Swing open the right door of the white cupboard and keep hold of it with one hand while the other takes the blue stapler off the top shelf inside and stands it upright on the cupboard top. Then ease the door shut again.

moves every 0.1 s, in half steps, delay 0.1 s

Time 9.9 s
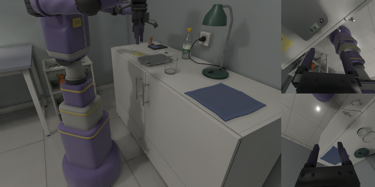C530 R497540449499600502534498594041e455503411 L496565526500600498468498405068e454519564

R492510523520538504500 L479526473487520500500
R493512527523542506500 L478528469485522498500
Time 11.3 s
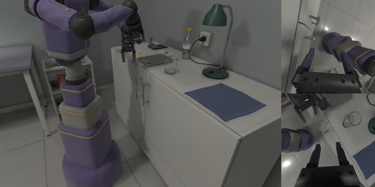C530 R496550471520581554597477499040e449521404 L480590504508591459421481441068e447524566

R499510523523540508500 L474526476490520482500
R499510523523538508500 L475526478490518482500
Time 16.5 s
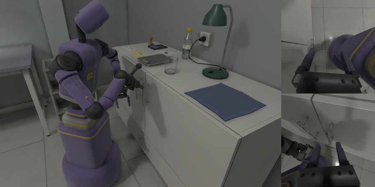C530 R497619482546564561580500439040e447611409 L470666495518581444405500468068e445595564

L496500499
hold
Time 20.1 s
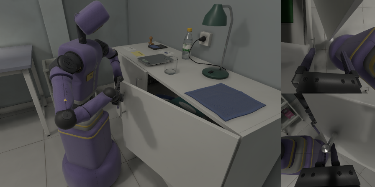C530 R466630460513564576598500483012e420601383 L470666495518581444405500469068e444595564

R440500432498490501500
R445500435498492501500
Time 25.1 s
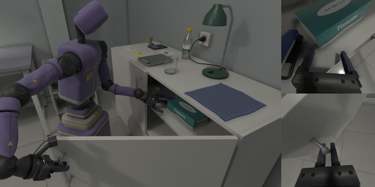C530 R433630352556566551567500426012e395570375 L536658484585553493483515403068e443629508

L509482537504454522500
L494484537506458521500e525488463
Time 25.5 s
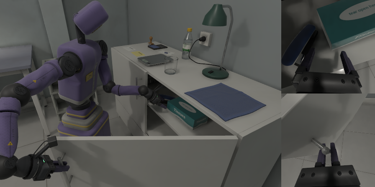C530 R433630352556566551567500426012e395570375 L537655492571566524516518403068e449626496

L481490527506476513500e511494486
L484494517505484509500e507496494
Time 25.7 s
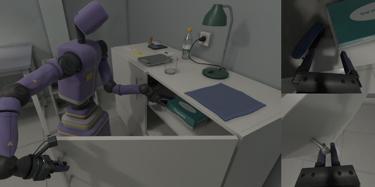C530 R433630352556566551567500426012e395570375 L535654494566568531523521405068e450626495

L490494509504490505500e506498500
L495496506
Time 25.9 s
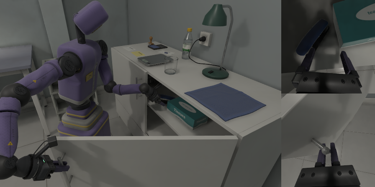C530 R433630352556566551567500426012e395570375 L534653496563569535527523407068e450625495

hold
hold
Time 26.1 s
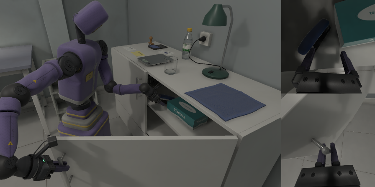C530 R433630352556566551567500426012e395570375 L533653496562570536528524407068e451625495

hold
hold
L501500504
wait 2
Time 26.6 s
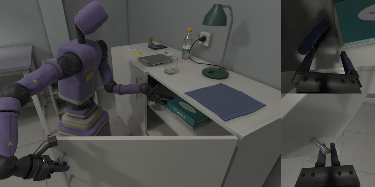C530 R433630352556566551567500426012e395570375 L534653496562570536528524407068e451625495

hold
L501496510
L503492518501498498500
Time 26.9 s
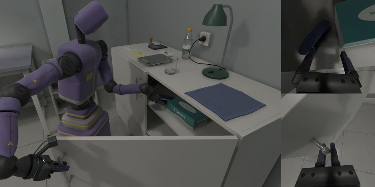C530 R433630352556566551567500426012e395570375 L534653496562570536528524407068e451625495

L505490525503496495500
L508488533503494495500
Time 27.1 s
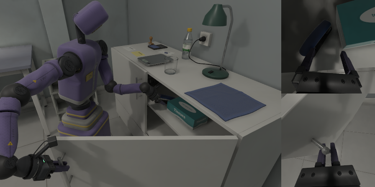C530 R433630352556566551567500426012e395570375 L534652499562568538529524407068e451625496

L509490539503492495500
L512494540504492493500
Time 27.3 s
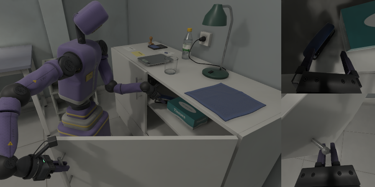C530 R433630352556566551567500426012e395570375 L535651503563567540532525408068e452626498

L513502538504494493500
L515510535504494493500
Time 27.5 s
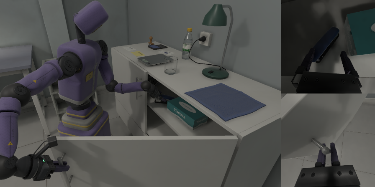C530 R433630352556565551567500426012e395570375 L537651507563564543535525410068e453626500

L514516531502494493500
L511520522503494495500
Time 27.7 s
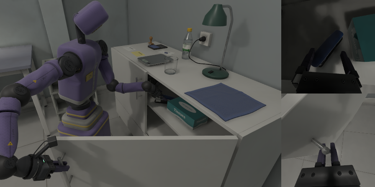C530 R433630352556565551567500426012e395570375 L538652510564563545537526411068e453626500

L509518516
L506514513
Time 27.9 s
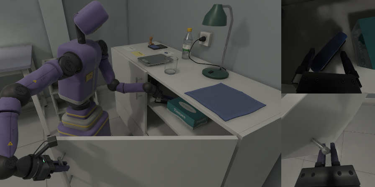C530 R433630352556565551567500426012e395570375 L540655513564561547540526412068e455625502

L503510510
L502506506
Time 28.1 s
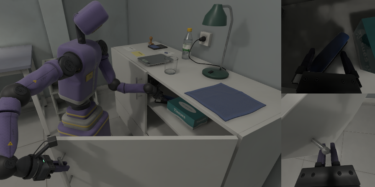C530 R433630352556565551567500426012e395570375 L541656514564560547540526412068e455625502

hold
hold
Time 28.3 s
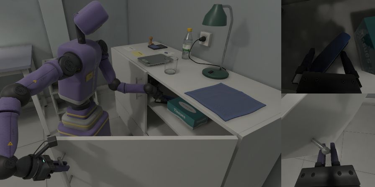C530 R433630352556565551567500426012e395570375 L541657514564561547540526412068e456625502

hold
L499500502499500498460
L499500502499500498460
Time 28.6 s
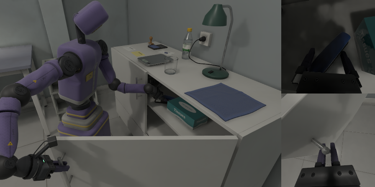C530 R433630352556565551567500426012e395570375 L541657514564561547540526412068e456625502

L499498502500500500460
L500500500500500500460
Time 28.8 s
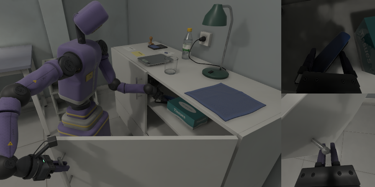C530 R433630352556565551567500426012e395570375 L541657514565560547540526412048e455625503

L500500500500500500460
L498500501498500501490
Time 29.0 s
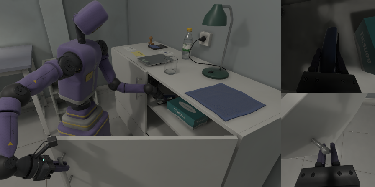C530 R433630352556565551567500426012e395570375 L541657514564560547540526412036e456625503

L499500502498500501490
L499500502500500500490
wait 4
L499494496500498500500
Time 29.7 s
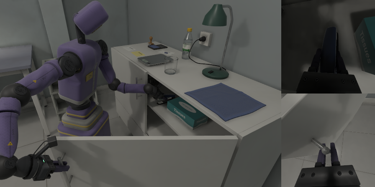C530 R433630352556565551567500426012e395570375 L541657514564560547540526412035e456625503

L497488488500496500500
L489480476502492499500
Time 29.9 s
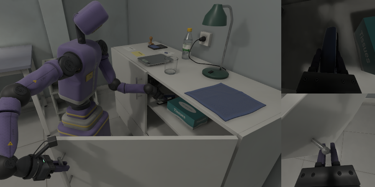C530 R433630352556565551567500426012e395570375 L541656513563560548541526413035e456625501

L479478465502488501500
L466476450505482503500
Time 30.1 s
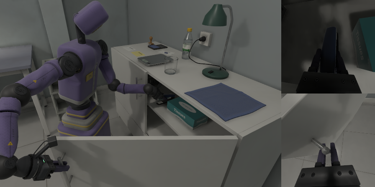C530 R433630352556565551567500426012e395570375 L539654510561560551544527415035e455625500

L454478436507478504500e498488457
L447484426510476505500e505486467
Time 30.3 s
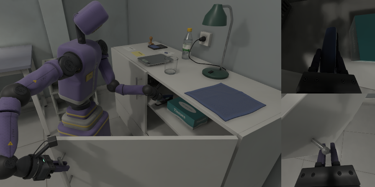C530 R433630352556566551567500426012e395570375 L535652504556560557550530419035e455624495

L442488423510476505500e512484469
L444486423509480503500e513480465
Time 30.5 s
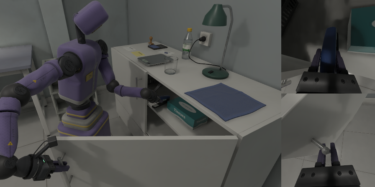C530 R433630352556566551567500426012e395570375 L527650493548558566558535427035e455622489

L448482424511488503500e512478463
L456472423510500499500e501480462
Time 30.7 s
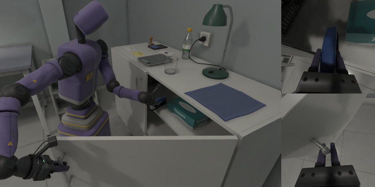C530 R433630352556566551567500426012e395570375 L522649486544557569561538430035e456621488

L465460423510512497500e495484468
L471450425510524497500e494490479
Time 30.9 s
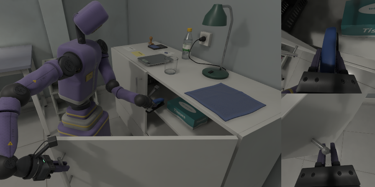C530 R433630352556566551567500426012e395570375 L518646477546554571560540431035e456619484

L479444429507530496500e499494490
L483440434505534494500e500494494
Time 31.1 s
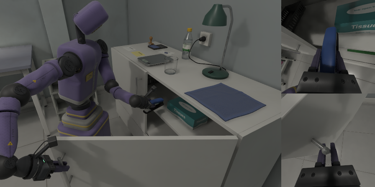C530 R433630352556566551567500426012e395570375 L515640469554551567553542426035e455618481

L486438438505536494500e500494492
L489436441505536494500e503492491
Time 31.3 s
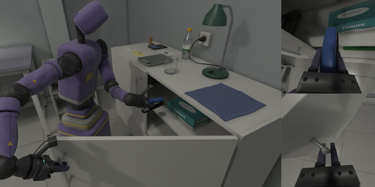C530 R433630352556566551567500426012e395570375 L513632460565548558541542419035e454617480

L491434442504536493500e509490489
L494434443504538493500
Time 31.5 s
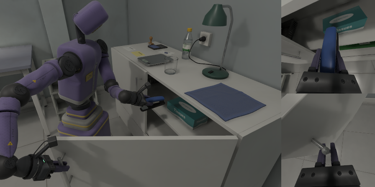C530 R433630352556566551567500426012e395570375 L512624453574546549530543415035e455616480

L495432447502538493500
L495430449501536496500
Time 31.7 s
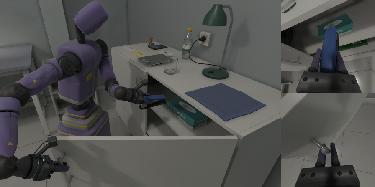C530 R433630352556566551567500426012e395570375 L511617446581544538518543412035e456616479

L500428450501536496500
L504424457501538496500
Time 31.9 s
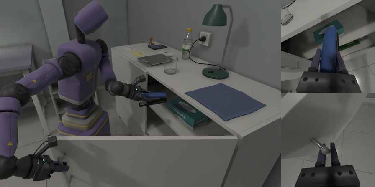C530 R433630352556566551567500426012e395570375 L511609440586543527506543410035e457614477

L509422466501536496500
L519418480500532500500
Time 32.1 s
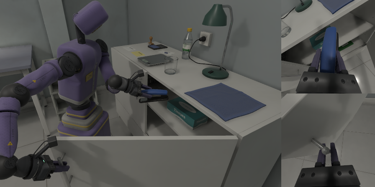C530 R433630352556566551567500426012e395570375 L512603437589542517496543410035e458613476

L530416497501528504500e542466494
L545426524502520506500e561462509
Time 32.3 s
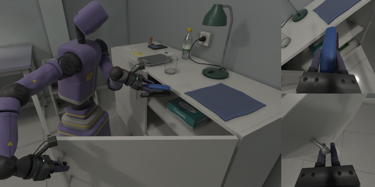C530 R433630352556565551567500426012e395570375 L515592435590544504482543412035e463608475

L557440550502508508500e560464520
L565456564503500510500e548468521
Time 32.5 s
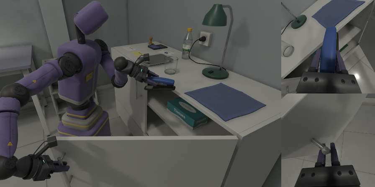C530 R433630352556565551567500426012e395570375 L520586439589546501478544413035e467606476

L567472570503496510500e540474523
L572486573500492508500
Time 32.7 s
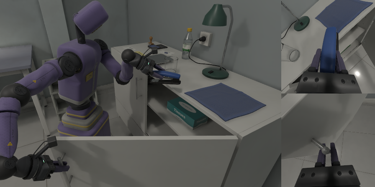C530 R433630352556565551567500426012e395570375 L530582448586551502476544413035e475601480

L574496572502490508500
L575502570502492506500
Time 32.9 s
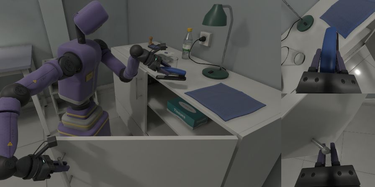C530 R433630352556565551567500426012e395570375 L538581455584554505477544413035e479599483

L573508564501494504500
L563512552501496502500
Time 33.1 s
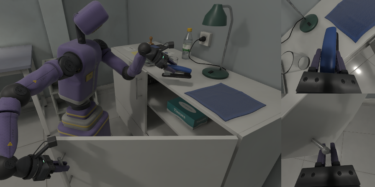C530 R433630352556565551567500426012e395570375 L547582462583555507478543413035e482597487

L551512539500496500500
L535510527
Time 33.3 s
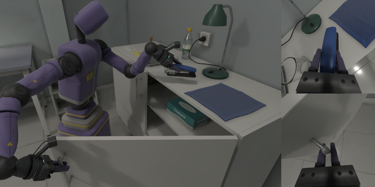C530 R433630352556565551567500426012e395570375 L552583466583556507479543412035e483597488

L520508517
L507504508
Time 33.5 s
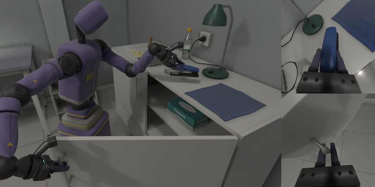C530 R433630352556565551567500426012e395570375 L556584468583556508479543412035e484596490

hold
L499500502
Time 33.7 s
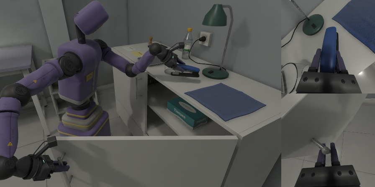C530 R433630352556565551567500426012e395570375 L556584468583556508480544412035e484596490

hold
L499502502
L499510502
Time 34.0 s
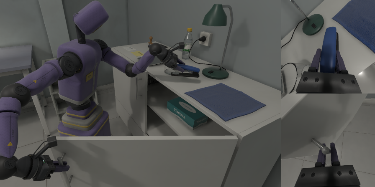C530 R433630352556565551567500426012e395570375 L556584468583556508480543412035e484596490

L499520502
L499528502
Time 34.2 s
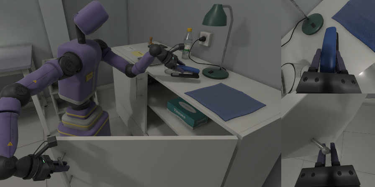C530 R433630352556565551567500426012e395570375 L556586468583556508480544412035e484596490

L497532503
L497528503
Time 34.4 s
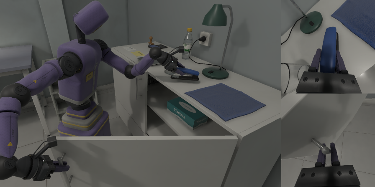C530 R433630352556565551567500426012e395570375 L556591468583556508480544412035e483600491

L499520502
L499512502
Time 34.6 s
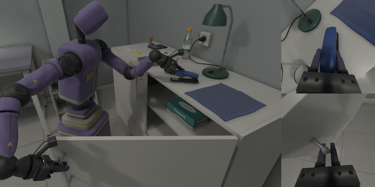C530 R433630352556565551567500426012e395570375 L556593468583556508480544412035e482601492

L499506502
L499502502
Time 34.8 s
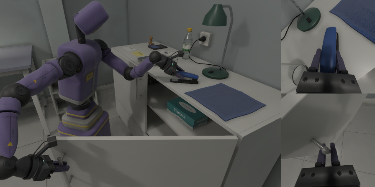C530 R433630352556565551567500426012e395570375 L556594468583556508480544412035e481602492

hold
hold
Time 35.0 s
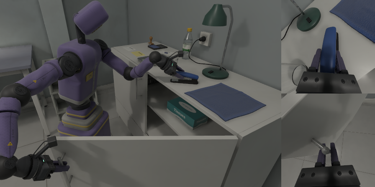C530 R433630352556565551567500426012e395570375 L556595468583555508480544412035e481602492

hold
L499500502500500500532
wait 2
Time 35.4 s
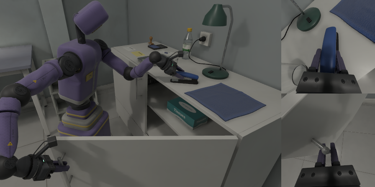C530 R433630352556565551567500426012e395570375 L556595468583555508480544412035e481602492

hold
hold
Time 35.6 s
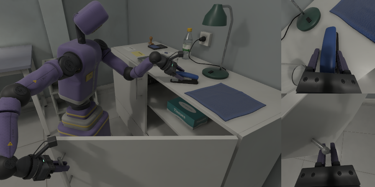C530 R433630352556565551567500426012e395570375 L556595468583555508480544412059e481602492

L499498502
L496496501
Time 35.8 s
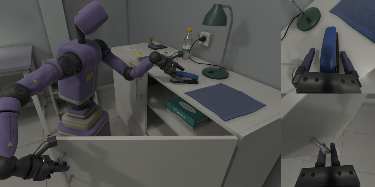C530 R433630352556565551567500426012e395570375 L556595468583555508480544412067e481602492

L491490498
L486478496
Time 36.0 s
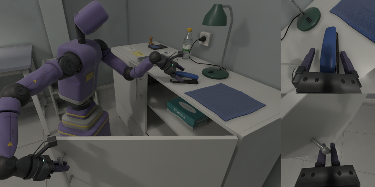C530 R433630352556565551567500426012e395570375 L556595468583555509480544412067e481602492

L481466491
R505498509500498500500 L477450486
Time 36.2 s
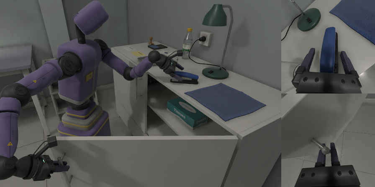C530 R433630352556565551567500426012e395570375 L554591467583555508480544412067e482600490

R505498515500496500500 L476432484498498501500
R502498527500490500500 L483420484
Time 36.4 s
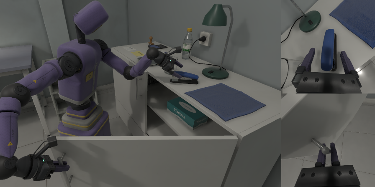C530 R433630352556565551567500426012e395570375 L552587465583555508480544412067e482599489

R501498539499484498500 L491416484500498500500
R499498554501478498500 L495416485500496500500
